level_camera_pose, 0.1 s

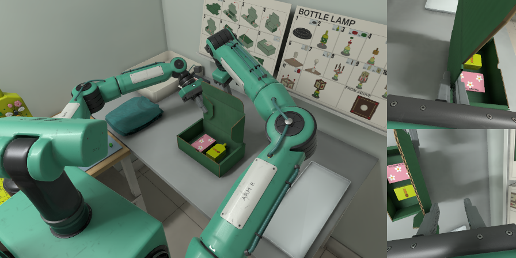R 116 558 818, 25 94 25, 68 -35 65, 45. L 15 696 879, 53 62 -57, -74 1 -68, 6. Base. Camera 837, -4 67 74, 100 5 0
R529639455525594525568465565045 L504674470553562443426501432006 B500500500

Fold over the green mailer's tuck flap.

R525640451522595523568468566056 L504674470553563443427501432000
